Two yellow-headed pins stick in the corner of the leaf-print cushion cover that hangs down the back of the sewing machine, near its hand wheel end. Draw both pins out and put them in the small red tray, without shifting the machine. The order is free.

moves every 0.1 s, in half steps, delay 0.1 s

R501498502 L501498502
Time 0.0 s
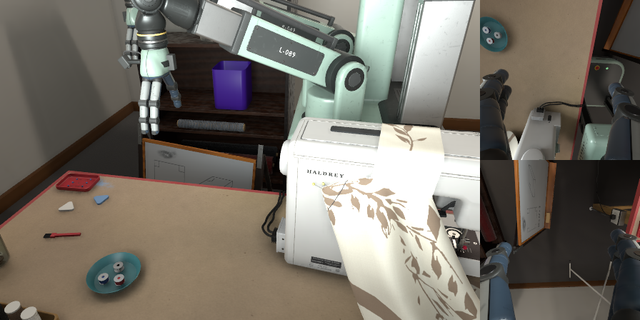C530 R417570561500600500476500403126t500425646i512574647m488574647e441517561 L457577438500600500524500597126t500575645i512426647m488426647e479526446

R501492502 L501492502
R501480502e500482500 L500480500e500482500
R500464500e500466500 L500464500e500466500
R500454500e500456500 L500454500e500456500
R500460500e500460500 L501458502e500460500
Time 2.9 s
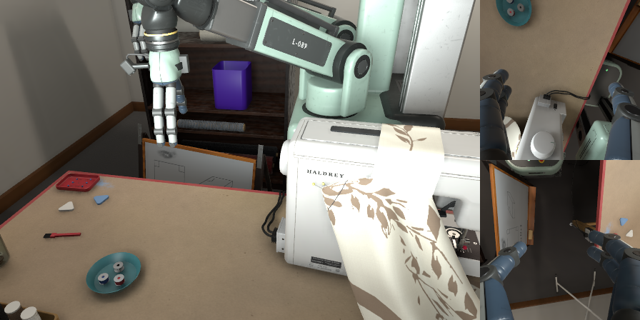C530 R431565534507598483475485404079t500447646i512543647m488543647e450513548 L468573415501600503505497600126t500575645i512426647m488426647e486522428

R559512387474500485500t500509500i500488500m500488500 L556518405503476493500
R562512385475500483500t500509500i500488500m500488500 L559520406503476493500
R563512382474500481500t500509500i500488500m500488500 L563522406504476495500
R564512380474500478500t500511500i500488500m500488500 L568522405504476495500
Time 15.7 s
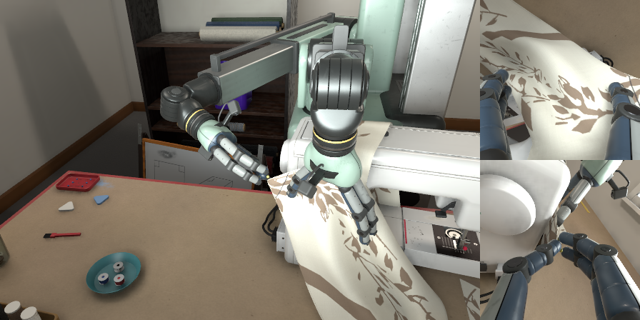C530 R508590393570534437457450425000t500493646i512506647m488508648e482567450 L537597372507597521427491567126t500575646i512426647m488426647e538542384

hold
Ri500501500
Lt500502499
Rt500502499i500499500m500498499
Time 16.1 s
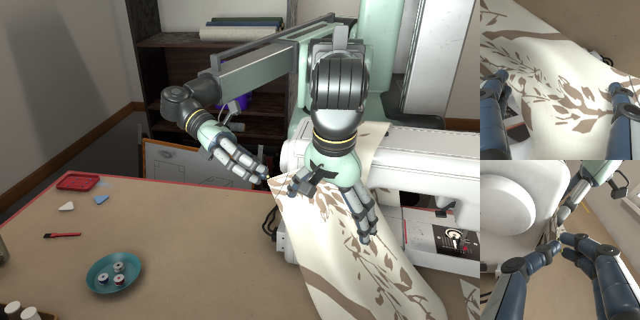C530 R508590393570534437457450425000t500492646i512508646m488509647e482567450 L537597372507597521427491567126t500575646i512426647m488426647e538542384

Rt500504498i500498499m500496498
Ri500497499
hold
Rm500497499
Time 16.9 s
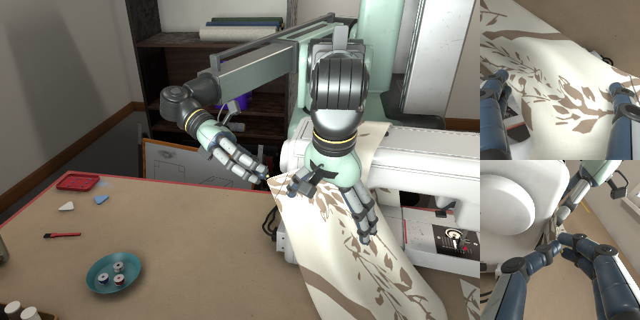C530 R508590393570534437457450425000t500493645i512505645m488508646e482567450 L537597372507597521427491567126t500575645i512426647m488426647e538542384

R488492507 Lt500501500
R488492507
R488494507
R490494506m500496499
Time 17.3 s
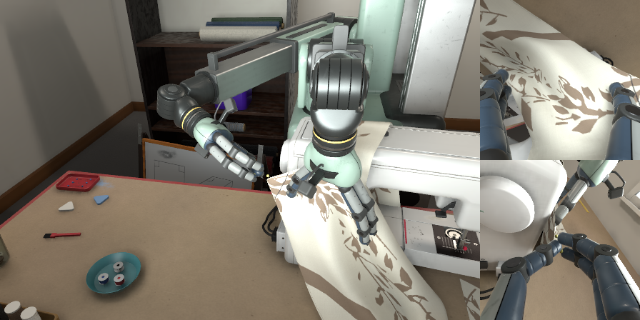C530 R506589393570534437457450425000t500493645i512505645m488508646e481566451 L537597372507597521427491567126t500575645i512426647m488426647e538542384

R492494505
hold
hold
hold
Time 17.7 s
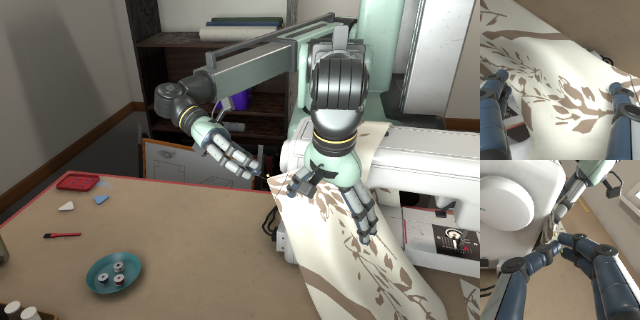C530 R505588394570534437457450425000t500493645i512505645m488508646e480566451 L537597372507597521427491567126t500575645i512426647m488426647e538542384

R496496505
R493494507
R486492509500502500500
R485492510
R481490512500504500500 Lt500501500
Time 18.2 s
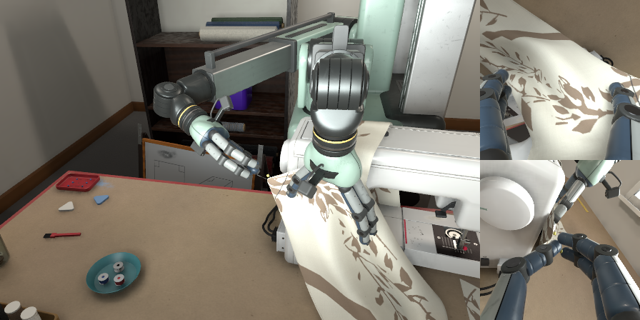C530 R504588394570534437456450425000t500493645i512505645m488508646e479566451 L537597372507597521427491567126t500575645i512426647m488426647e538542384

R481490514 Lt500501500
R477486517500504500500 Lt500501500
R472486520500506500500 Lt500500499
R462482526501518497500
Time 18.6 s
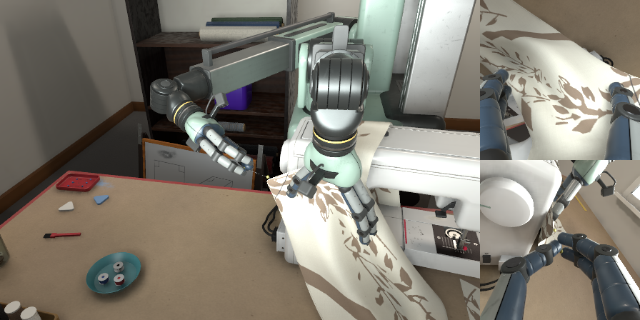C530 R501586396568534436455450426000t500494645i512505645m488508646e477564454 L537597372507597521427491567126t500575646i512426647m488426647e538542384

R451480535502530496500
R441482545504540495500 Lt500501500
R433484552505544497500
R426490556505546497500
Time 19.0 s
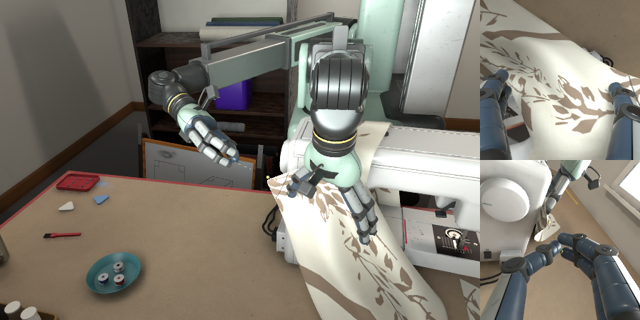C530 R494584400560534428445452432000t500494645i512505645m488508646e476562462 L537597372507597521427491568126t500575645i512426647m488426647e538542384

R422494561507546496500
R417500564506546494500
R415504568506548494500
R412508570507548496500
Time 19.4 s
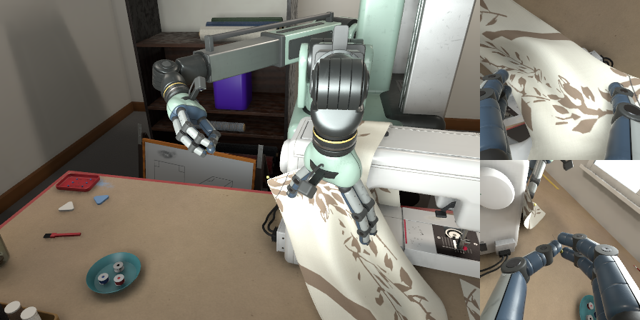C530 R482583409541536416428456446000t500494645i512505645m488508646e476561476 L537597372507597521427491567126t500575646i512426647m488426647e538542384

R411510573507548496500 Lt500501499
R408514575507548496500
R404516577507548496500
R402520576507548496500
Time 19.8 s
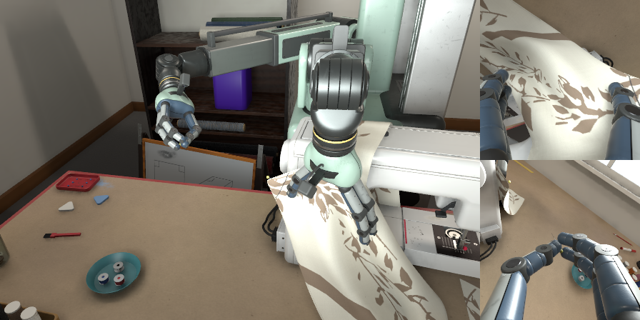C530 R467585420519538410415459465000t500494645i512505645m488508646e476561489 L537597372507597521427491567126t500575645i512426647m488426647e538542384

R400522577507548496500 Lt500502500
R400526577504548495500
R400528577505548497500
R399532580507548496500
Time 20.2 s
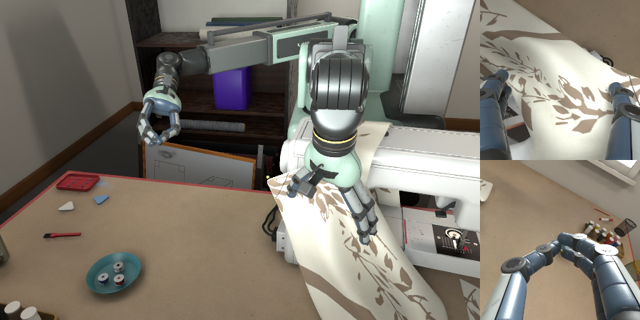C530 R451589432496541409408463487000t500494645i512505645m488508646e475563500 L537597372507597521427491568126t500575646i512426647m488426647e538542384

R400534577507548496500
R400536577507548496500
R400538575506550494500
R400540575507550496500 Lt500501499
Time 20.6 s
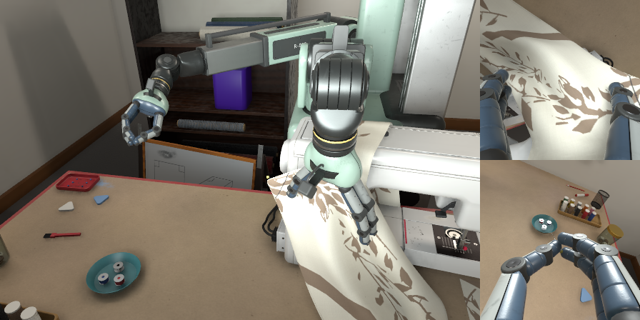C530 R436594442477544413407465507000t500494645i512505645m488508646e472566507 L537597372507597521427491568126t500575646i512426647m488426647e538542383

R401542572507548496500
R403546571507548496500
R405548567507548496500
R410550564507548496500t500502499m500495498
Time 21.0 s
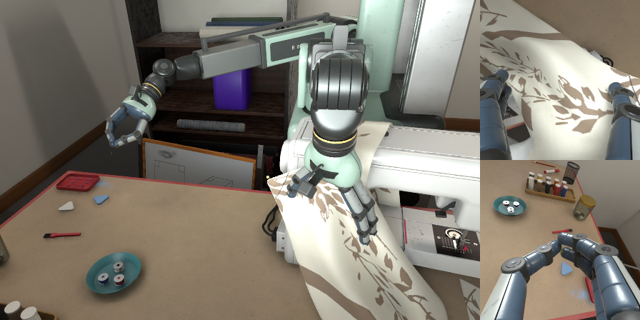C530 R418601455454549426412467533000t500494645i512505645m488508646e469570511 L537597372507597521427491568126t500575645i512426647m488426647e538542384

R412550560507548496500
R415552556505548497500
R417554552505548497500 Lt500502499
R423556546505548497500
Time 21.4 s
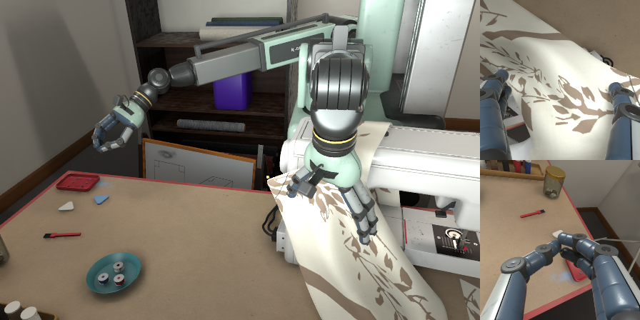C530 R403610465438552442422468554000t500493645i512505645m488507646e464575511 L537597372507597521427491568126t500575645i512426647m488426647e538542384

R427558541507548496500
R433560535507548496500
R438560530507548496500
R446560522507548496500
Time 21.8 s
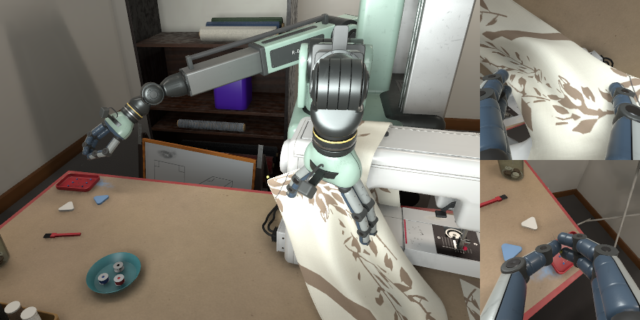C530 R391620472427556461438467571000t500493645i512505645m488507646e458581506 L537597372507597521427491568126t500575645i512426647m488426647e538542384

R453556515505544497500
R467538511503532498500
R481520507502520499500
hold
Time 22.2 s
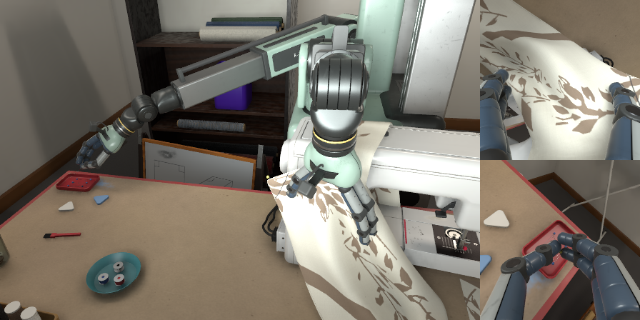C530 R383629475421559481455466582000t500493645i512505645m488507646e453588498 L537597372507597521427491568126t500575645i512426647m488426647e538542384

hold
hold
hold
R501510502
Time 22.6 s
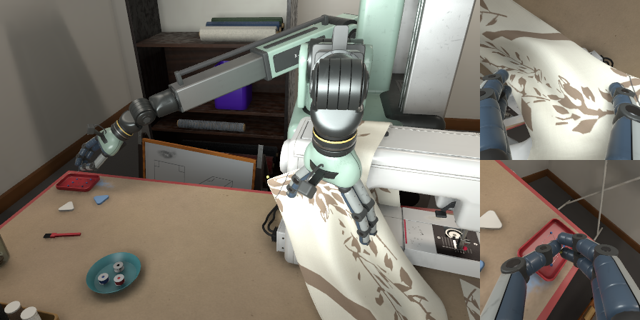C530 R382630476421559484458466584000t500493645i512505645m488507646e452589496 L537597372507597521427491568126t500575645i512426647m488426647e538542384

R501522502
R501528502 Lt500501500
R500528500
R500524500
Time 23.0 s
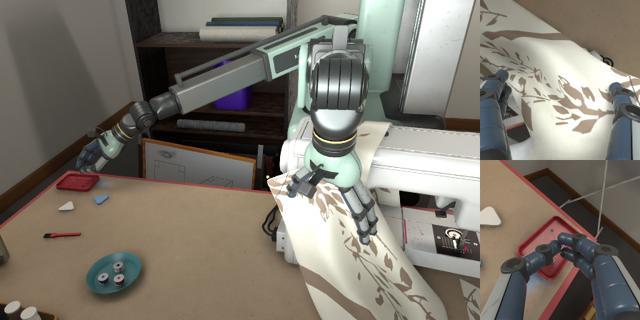C530 R382633476421559485458466584000t500493645i512505645m488507646e452591496 L537597372507597521427491568126t500575645i512426647m488426647e538542384

R500520500 Lt500501500
R501516502
R501510502
R501506502
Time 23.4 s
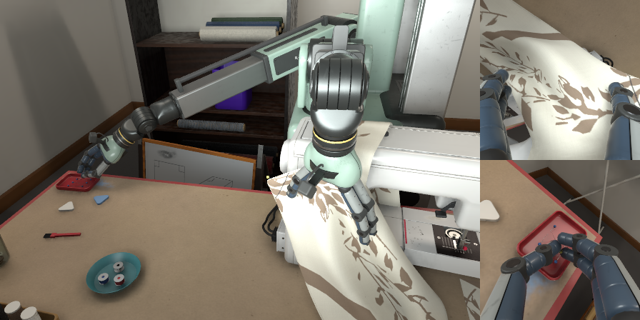C530 R382636476421559484458466584000t500493645i512505645m488507646e452595496 L536597372507597521427491568126t500575646i512426647m488426647e538542383

hold
Lt500501499
hold
hold
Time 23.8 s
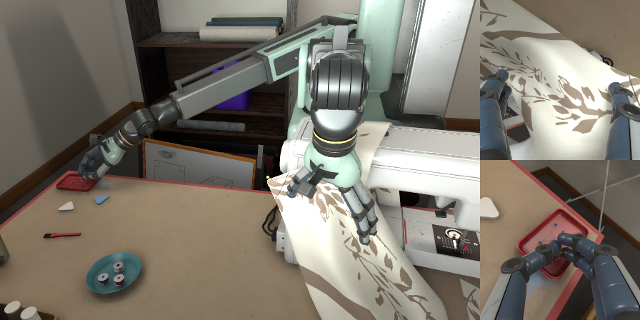C530 R382637475421559484458466584000t500493645i512505645m488507646e452595496 L536597372507597521427491568126t500575646i512426647m488426647e538542383

Rt500501500m500498499
Rt500499500m500499500
Rt500498500i500502500m500502500
Rt500496500i500505500m500504500
Rt500491500i500509501m500509500
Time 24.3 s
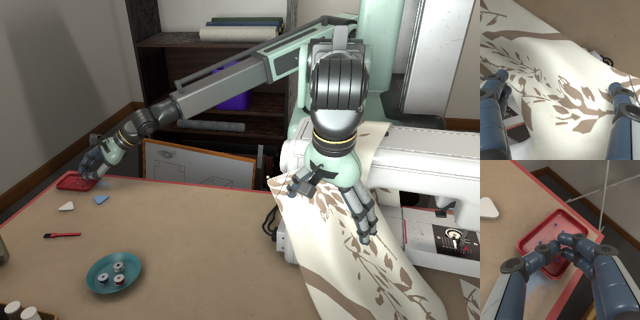C530 R382637475421559484458466584000t500492645i512505645m488508646e452595496 L536597372507597521427491568126t500575645i512426647m488426647e538542384

Rt500491500i500509501m500509500
Rt500494500i500507501m500506500
Ri500504501
hold
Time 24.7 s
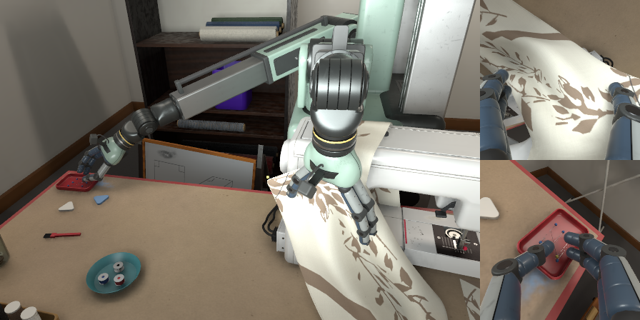C530 R382637475421559484458466584013t500484645i512513646m488516646e452595496 L536597372507597521427491568126t500575645i512426647m488426647e538542384

hold
R510480501498486501500i500501500
R523462499497472502500
R536444496495462503500 Lt500500501
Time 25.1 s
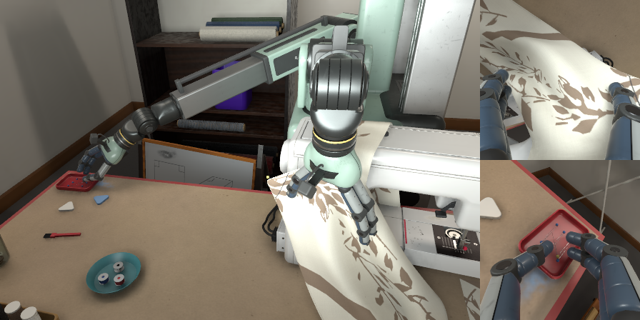C530 R383636475421559482455466583017t500483645i512516646m488517646e453595497 L536597372507597521427491568126t500575645i512426647m488426647e538542384

R544436491493458504500
R553434483494456506500
R560432479493456507500 Lt500500499
R569432471493454507500
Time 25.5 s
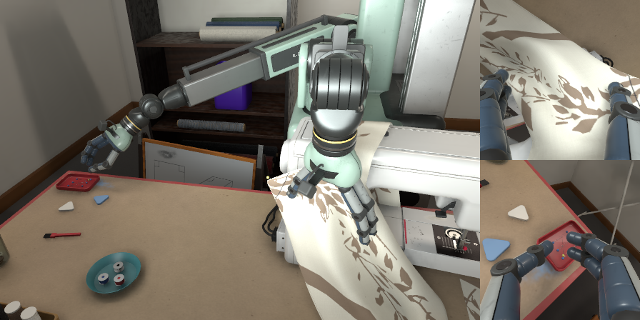C530 R390627473426556463439467572017t500483645i512516646m488517646e457588505 L536597372507597521427491568126t500574647i512426647m488426647e538542383

R574434467492454505500
R580436462493454504500 Lt500501499
R584436457493454504500
R591438452493452504500 Lt500502499
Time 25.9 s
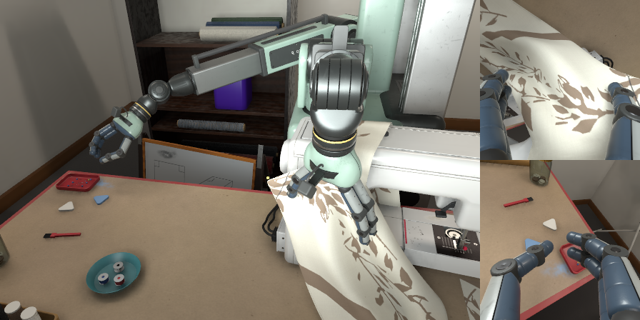C530 R402617467436553444424468556017t500483645i512516646m488517646e463581511 L536597372507597521427491568126t500574645i512426647m488426647e538542384

R595440447493452504500
R598442445492452505500
R600446441492454505500 Lt500501500
R602448440492454505500
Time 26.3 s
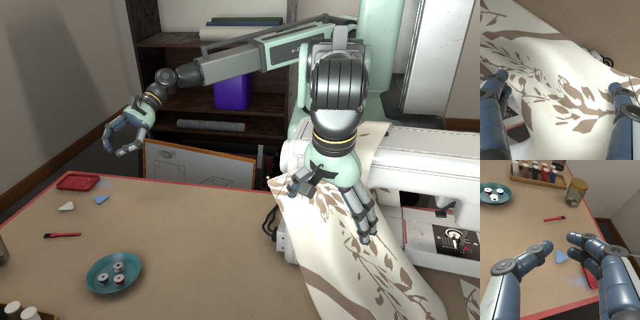C530 R418608458452549428413467536017t500483645i512516646m488517646e469575512 L537597372507597521427491568126t500574645i512426647m488426647e538542384

R604448437493452504500 Lt500500501
R606452436493452504500
R608454434493452504500
R607456433493454504500
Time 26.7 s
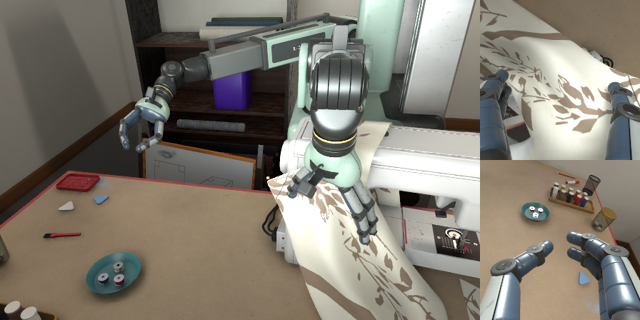C530 R435600447470546416407466514017t500483645i512516646m488517646e475570510 L537597372507597521427491568126t500574646i512426647m488426647e538542384

R607458430493454504500
R607462430493454504500
R609464429493452504500 Lt500501499
R607466430493452504500
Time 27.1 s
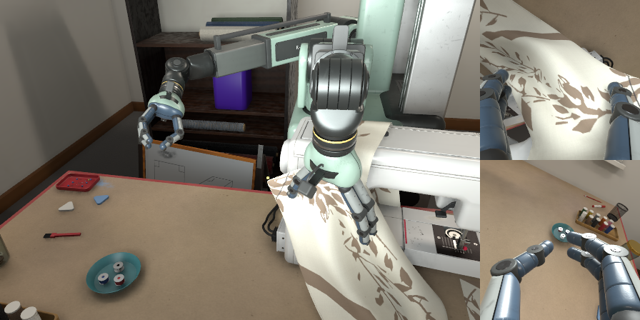C530 R452593436491542410407463492017t500483645i512516646m488517646e479567504 L537597372507597521427491568126t500574646i512426647m488426647e538542383

R604468429493452504500
R603470430493454504500
R600474430493454504500 Lt500502499
R600476430493454504500
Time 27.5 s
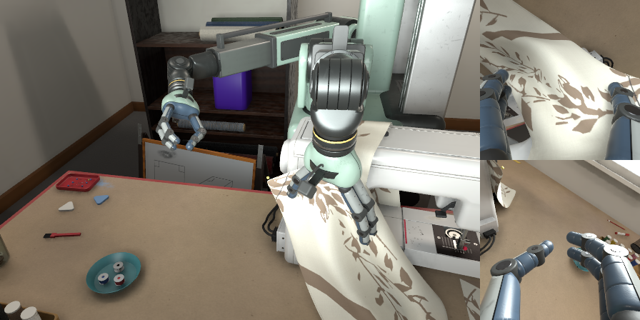C530 R470589424514539409413460470017t500483645i512516646m488517646e482564495 L537597372507597521427491568126t500574646i512426647m488426647e538542384

R596480430493454504500
R592482432493454504500
R587486436493454504500
R584490438493454504500
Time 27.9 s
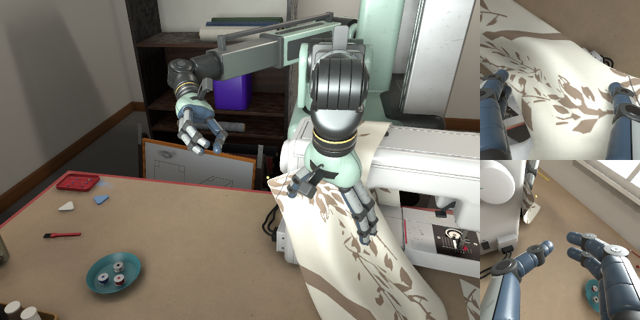C530 R486586413535537414424457451017t500483645i512516646m488517646e484563483 L537597372507597521427491568126t500575645i512426647m488426647e538542384

R578494439493454504500
R574498441492454503500
R569502445493456504500 Lt500501500
R561506450493456504500
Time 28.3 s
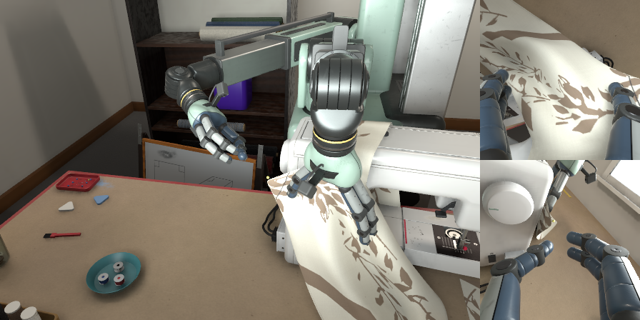C530 R499585403555535424440453435017t500483645i512516646m488517646e483563469 L537597372507597521427491568126t500575645i512426647m488426647e538542384

R554508454495458503500
R536508468497470502500
hold
hold
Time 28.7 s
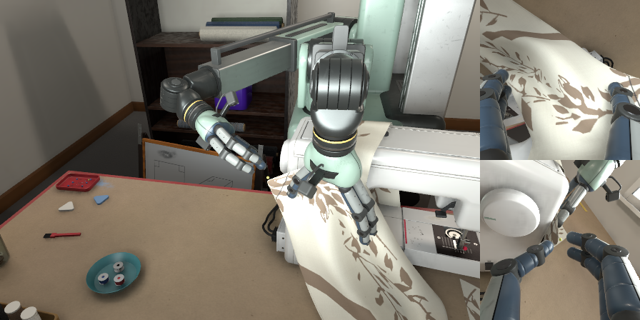C530 R507587396568534436455451426017t500483645i512516646m488517646e482564455 L537597372507597521427491568126t500574646i512426647m488426647e538542384

Lt500501499
hold
Lt500502499
R500498500
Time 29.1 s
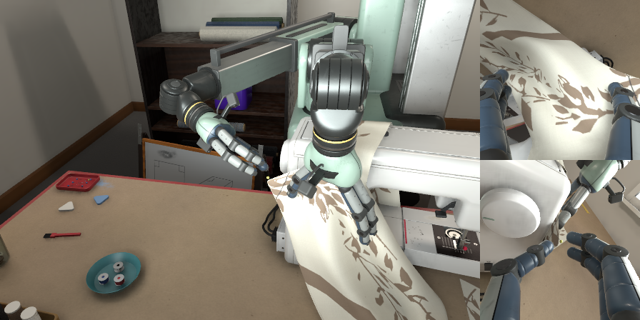C530 R508587395569534437456450425017t500483645i512516646m488517646e482565453 L537597372507597521427491568126t500574646i512426647m488426647e538542384

R507504493
R516510485
R522514482 Lt500501499
R524512485 Lt500501500
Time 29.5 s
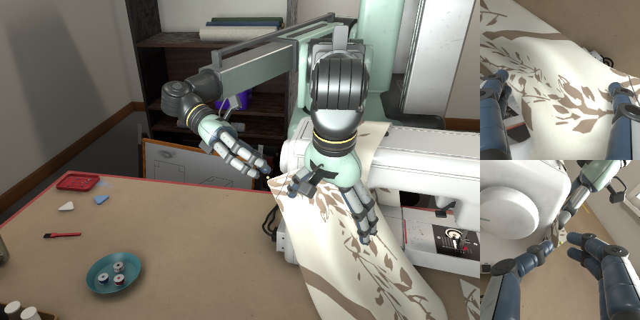C530 R509588394570534437456450425017t500483645i512516646m488517646e483565452 L537597372507597521427491568126t500575646i512426647m488426647e538542384

R519510493
R515506502
R511504507
R506500510 Lt500501499
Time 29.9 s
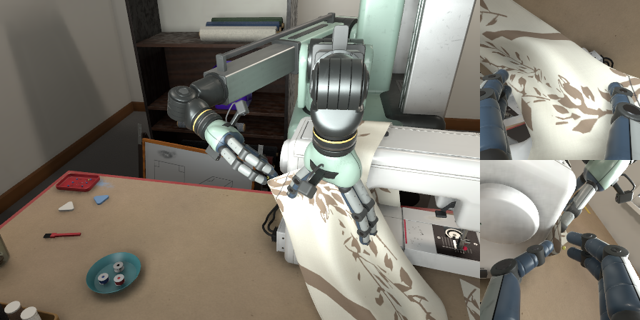C530 R512590392569534437456450425017t500483645i512516646m488517646e486567450 L537597372507597521427491568126t500574646i512426647m488426647e538542384

hold
hold
hold
hold
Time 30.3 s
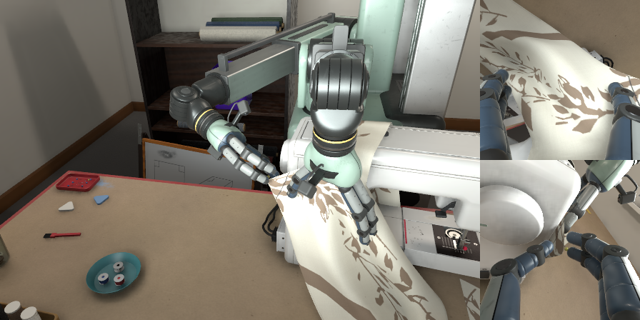C530 R513590393569534437456450425017t500483645i512516646m488517646e487568451 L537597372507597521427491568126t500574645i512426647m488426647e538542384

R498496497t500504500i500495500m500496500
R497494492
R496492490t500504500m500496500
R495492492t500504500i500495500m500496500 Lt500501500
R497492495t500504500i500495500m500496500 Lt500500501
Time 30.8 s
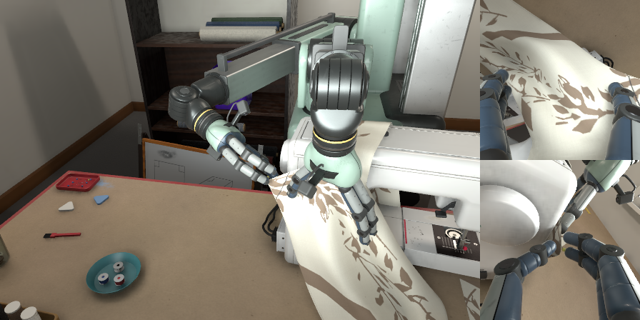C530 R513590392569534437456450425010t500486645i512512646m488514646e486567450 L537597372507597521427491568126t500574645i512426647m488426647e538542384

Rt500504500i500495500m500496500
Rt500504500i500495500m500496500
Rt500504500i500496500m500496500
Rt500504500i500497500m500495500 Lt500500499
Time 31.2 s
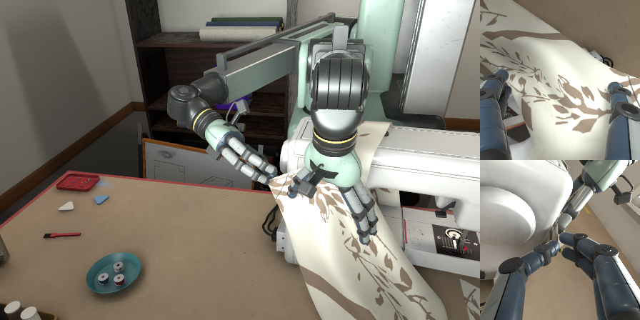C530 R512589391569534437456450425000t500491645i512507647m488509646e486567449 L537597372507597521427491568126t500574646i512426647m488426647e538542384

Rt500499500i500495500m500501500 Lt500501499
Rt500501500i500499500m500499500
Rt500502499m500498499 Lt500502499
Rt500504499i500499499m500496499
